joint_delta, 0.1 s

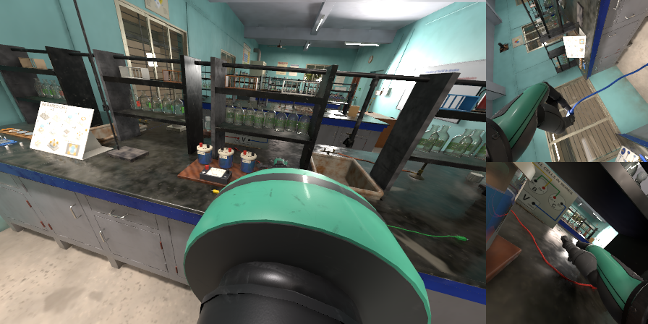R joints -3 55 80 30 3 -15 14, 55 -989 5, 1 -53 -85, 1 -85 53, 0, tips 64 96 80, 23 80 105, 5 84 111, -14 78 106, -31 69 91. L joints 87 31 -37 104 45 -81 -45, 586 128 490, 88 32 -34, -34 94 0, 1, tips 15 -35 124, 16 -58 125, 7 -45 64, -10 -42 57, -22 -42 52. Torso joints 288. Base. Head -75 26. Camera 61 -89 492, 20 -87 -46, -96 -26 8

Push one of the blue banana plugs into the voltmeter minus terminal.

R499499499502502494499500t500500500i500500500m500500500r500500500l500500500 L500500500500500500500499t501493498i501507498m500500499r500500500l501500500 B500500500 E501500
